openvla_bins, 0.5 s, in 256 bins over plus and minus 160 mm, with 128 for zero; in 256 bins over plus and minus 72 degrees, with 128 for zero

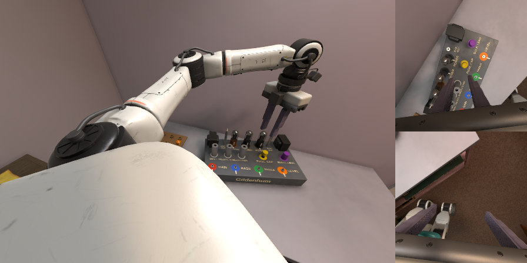R 352 312 10, 0 77 64, 47 57 -68, 128. L 275 -7 510, 0 76 65, 40 59 -70, 37. Base. Head 62 40. Camera 1337, 0 -77 -64

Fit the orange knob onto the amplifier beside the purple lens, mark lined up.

128 128 128 128 128 128 255 44 117 156 127 110 113 73 128 128 128 128 128
